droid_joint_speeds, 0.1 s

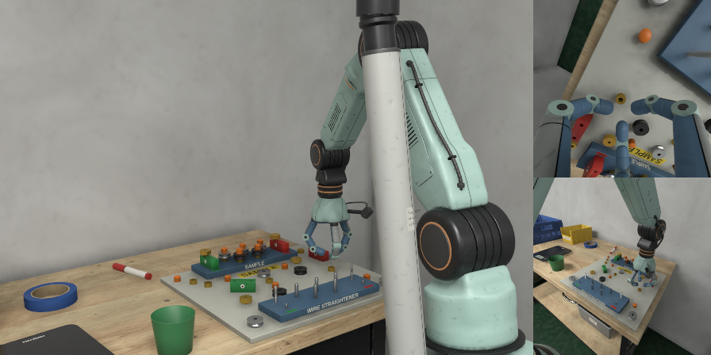R joints 13 19 112 3 42 -107, 419 -102 50, -1 0 -100, -4 100 0, 27, tips 0 -21 133, 19 11 133, -19 11 133. Torso joints 271. Base. Camera -599 803 509, 80 -57 -19, -58 -81 -2

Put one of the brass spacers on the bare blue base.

[0.02, 0.10, 0.01, 0.01, -0.11, -0.04, 0.81, 0.000, 0.000, 0.000, 0.000, 0.000, 0.000, 0.000, 0.000, 0.000, 0.000, 0.000, 0.000, 0.00]
